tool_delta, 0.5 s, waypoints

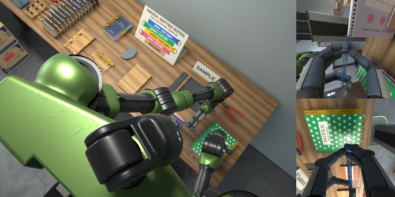R 292 1192 204, 0 100 0, -67 0 -74, 0, tips 0 -7 145, 12 5 147, -12 4 147. L 201 1171 289, -64 34 -69, 22 94 26, 16, tips 0 17 145, 12 -16 146, -12 -16 146. Base. Camera 1336, -1 94 35, 100 1 0

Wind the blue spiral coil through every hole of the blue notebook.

R499499500t500514493i500488495m500488495 L500500500497500500510t500504500i500496500m500496500 B500500500
